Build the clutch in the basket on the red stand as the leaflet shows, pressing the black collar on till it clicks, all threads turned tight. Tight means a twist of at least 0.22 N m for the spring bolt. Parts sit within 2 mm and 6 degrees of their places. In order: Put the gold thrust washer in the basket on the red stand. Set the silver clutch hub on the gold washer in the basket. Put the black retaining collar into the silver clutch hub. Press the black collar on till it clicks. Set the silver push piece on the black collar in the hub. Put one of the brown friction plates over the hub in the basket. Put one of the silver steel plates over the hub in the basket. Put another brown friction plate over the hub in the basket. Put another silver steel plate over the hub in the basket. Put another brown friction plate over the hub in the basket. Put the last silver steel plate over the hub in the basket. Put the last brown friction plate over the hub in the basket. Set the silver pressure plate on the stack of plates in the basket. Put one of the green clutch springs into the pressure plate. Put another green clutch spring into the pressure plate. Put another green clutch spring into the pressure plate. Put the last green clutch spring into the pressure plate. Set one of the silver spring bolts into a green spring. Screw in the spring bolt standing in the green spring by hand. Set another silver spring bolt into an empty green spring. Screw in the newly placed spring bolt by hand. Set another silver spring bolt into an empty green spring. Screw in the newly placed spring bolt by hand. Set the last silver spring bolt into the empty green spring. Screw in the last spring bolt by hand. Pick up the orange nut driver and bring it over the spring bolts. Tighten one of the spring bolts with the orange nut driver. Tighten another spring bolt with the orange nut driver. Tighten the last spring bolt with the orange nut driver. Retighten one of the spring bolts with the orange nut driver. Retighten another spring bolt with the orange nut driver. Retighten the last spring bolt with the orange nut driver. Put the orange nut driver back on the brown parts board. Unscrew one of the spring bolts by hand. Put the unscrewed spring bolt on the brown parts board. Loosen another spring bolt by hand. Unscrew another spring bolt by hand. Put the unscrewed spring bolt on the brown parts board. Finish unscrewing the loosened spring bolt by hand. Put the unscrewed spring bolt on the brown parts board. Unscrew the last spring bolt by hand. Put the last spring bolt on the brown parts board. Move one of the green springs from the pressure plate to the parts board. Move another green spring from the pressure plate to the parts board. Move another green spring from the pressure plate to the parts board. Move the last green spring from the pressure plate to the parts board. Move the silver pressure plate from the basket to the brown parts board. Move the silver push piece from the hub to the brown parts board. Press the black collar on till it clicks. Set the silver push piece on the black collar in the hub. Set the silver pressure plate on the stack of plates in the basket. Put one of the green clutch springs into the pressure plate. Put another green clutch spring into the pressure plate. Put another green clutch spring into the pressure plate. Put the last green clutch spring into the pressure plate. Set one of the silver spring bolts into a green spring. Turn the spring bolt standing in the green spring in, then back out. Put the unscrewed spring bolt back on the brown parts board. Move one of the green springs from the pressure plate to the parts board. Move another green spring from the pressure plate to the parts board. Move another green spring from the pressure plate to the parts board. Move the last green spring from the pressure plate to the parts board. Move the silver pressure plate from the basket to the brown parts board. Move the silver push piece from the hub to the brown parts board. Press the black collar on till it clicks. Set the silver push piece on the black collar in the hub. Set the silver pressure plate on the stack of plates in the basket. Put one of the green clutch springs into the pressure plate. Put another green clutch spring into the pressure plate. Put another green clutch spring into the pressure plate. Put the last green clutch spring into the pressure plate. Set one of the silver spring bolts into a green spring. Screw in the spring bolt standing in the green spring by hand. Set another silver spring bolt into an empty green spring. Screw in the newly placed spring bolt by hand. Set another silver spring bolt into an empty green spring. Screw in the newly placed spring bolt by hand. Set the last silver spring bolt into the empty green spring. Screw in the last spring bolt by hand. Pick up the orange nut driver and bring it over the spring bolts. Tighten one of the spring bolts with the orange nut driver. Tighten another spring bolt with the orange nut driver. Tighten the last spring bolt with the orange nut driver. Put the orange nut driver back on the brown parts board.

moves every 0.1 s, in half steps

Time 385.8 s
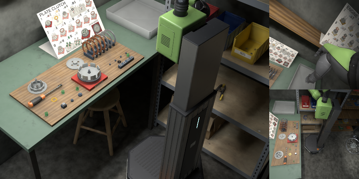C543 R505693777502600499431502572053t515500624i515593625m506544574r490540566e555690716

R457582518498502492500t500511492i500486487
R453598519498502492500t501513483i501487483
R455604513498500494500t500510485i500496492
R460606504498500494500t499504491i500497495
R466608500t499500500i500500499
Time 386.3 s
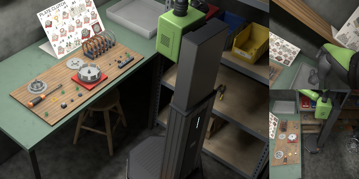C543 R494719780508600497432507573030t515515608i516578609m506544574r490540566e541717725

R470608498500500496500t500507500i501492496m500500498r500500498
R472610496t500502499i500499500m500499500r500500499
R474610493t501510496i501493498m500500498r500500498
R477610489t501498499i500503501m500500501r500500501
R481610485500500500500
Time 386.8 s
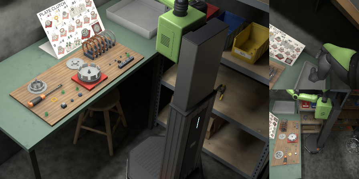C543 R488747778509600497432508573023t516521607i517574607m506544574r490540565e536746727

R485612483t500495500
R487612481500498502500
R491612478
R493610476500498504500
R495610474
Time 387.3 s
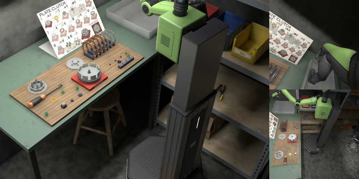C543 R485776773506600498431506572028t516517606i517576608m506544574r490540566e537773721

R498610472500498504500
R500610472502498504500
R502608470502498506500
R504606470500498506500
R504602470500498504500
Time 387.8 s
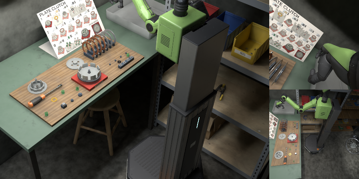C543 R485804766502600499429502571028t516517606i517576608m506544574r490540566e544796711

R504588472500498504500
R505562478
R503536486500500502500
R502516494
hold
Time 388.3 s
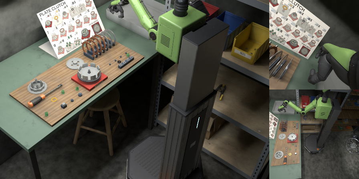C543 R486816762500600500429501570028t516517606i517576608m506544574r490540566e549806703

hold
hold
B500500504
B500500511
B500500521
R498500500 B500500531
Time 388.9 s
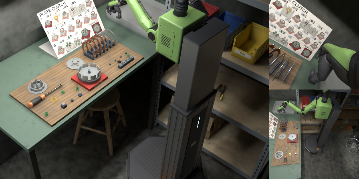C543 R481816759500600500426501568028t516517606i517576608m506544574r490540566e546806703

R496500498 B500500541
B500500550
B500500558
B500500565
B500500571
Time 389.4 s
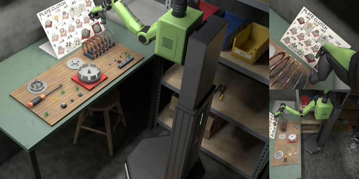C543 R455816738500600499414501552028t516517606i517576608m506544574r490540566e531806696

R498500498 B500500576
B500500580
B500500583
B500500585
B500500586
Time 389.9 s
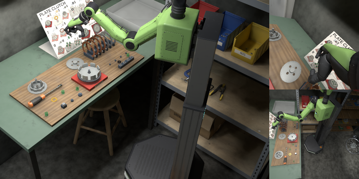C543 R426816699501600500403501525028t516517606i517576608m506544574r490540566e511806682

B500500586
B500500585
B500500581
B500500578
B500500572
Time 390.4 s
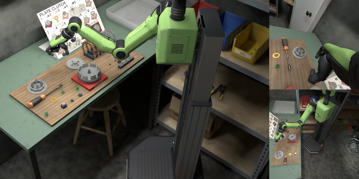C543 R409816653501600500400501495028t516517606i517576608m506544574r490540566e495806661

B500500567
B500500560
B500500552
R502500500 B500500543
R502500502 B500500534
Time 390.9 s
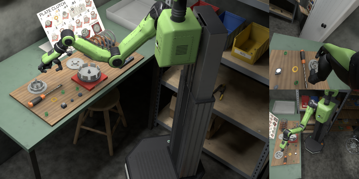C543 R406816621501600500403501477028t516517606i517576608m506544574r490540566e489806644

B500500525
B500500515
R500500502
hold
hold
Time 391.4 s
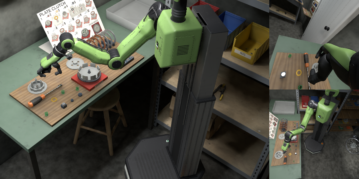C543 R406816615501600500404501473028t516517606i517576608m506544574r490540566e488806641

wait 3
R500500500
hold
hold
R500510500
R498524500
